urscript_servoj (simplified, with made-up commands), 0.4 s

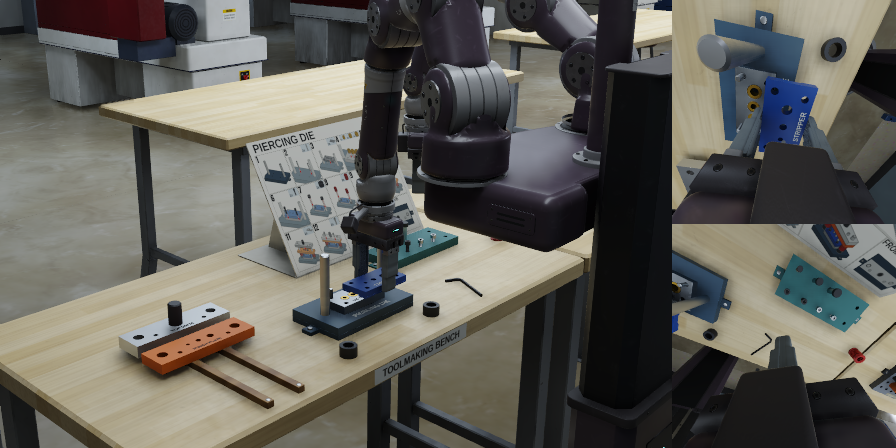R joints 2 53 -3 112 0 19 -40, 452 -203 184, 0 0 -100, 62 -78 0, 0. L joints -25 27 69 73 -1 11 -64, 346 54 86, 0 0 -100, -100 1 0, 58. Torso joints 917. Base. Camera -681 1221 736, 66 -68 -33, -72 -69 0
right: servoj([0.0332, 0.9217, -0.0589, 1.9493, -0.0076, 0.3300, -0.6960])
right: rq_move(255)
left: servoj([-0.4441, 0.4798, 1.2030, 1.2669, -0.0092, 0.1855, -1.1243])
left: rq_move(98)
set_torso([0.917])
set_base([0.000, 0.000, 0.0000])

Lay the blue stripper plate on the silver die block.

left: servoj([-0.4311, 0.4909, 1.1900, 1.2537, -0.0094, 0.2007, -1.1370])
left: rq_move(125)
set_base([0.000, 0.000, 0.0002])
